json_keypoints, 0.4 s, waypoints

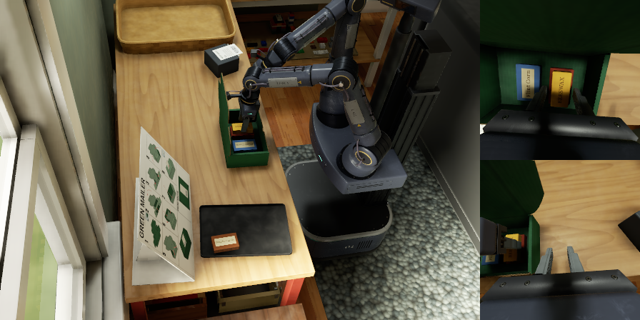R 462 -154 854, 57 -3 -82, -5 -100 0, 28. L 506 -12 805, 11 -1 -99, -5 -100 0, 51. Base. Camera 858 1285 2152, -17 -63 -76, -98 19 6
{"right": {"points": [393.8, -150.5, 951.9, 463.6, -130.0, 853.5, 461.1, -178.2, 853.6]}, "left": {"points": [493.3, -11.7, 924.1, 504.5, -48.1, 804.8, 507.7, 23.3, 804.7]}, "base": [0.0, 0.0, 0.000]}

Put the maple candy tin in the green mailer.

{"right": {"points": [393.7, -150.5, 952.0, 463.5, -130.0, 853.6, 461.0, -178.3, 853.7]}, "left": {"points": [488.9, 28.5, 965.9, 499.5, -17.7, 846.6, 503.6, 73.6, 846.6]}}
